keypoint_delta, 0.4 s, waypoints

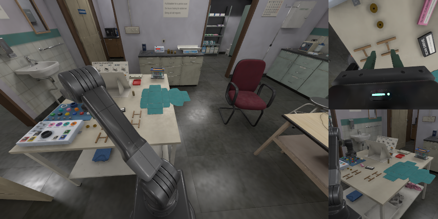R -488 545 581, 0 100 0, 16 0 99, 40. Base. Head -4 40. Camera 674, 0 64 76, 100 0 0

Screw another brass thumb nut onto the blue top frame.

R436555505504500499492500501 B500501499 E501500
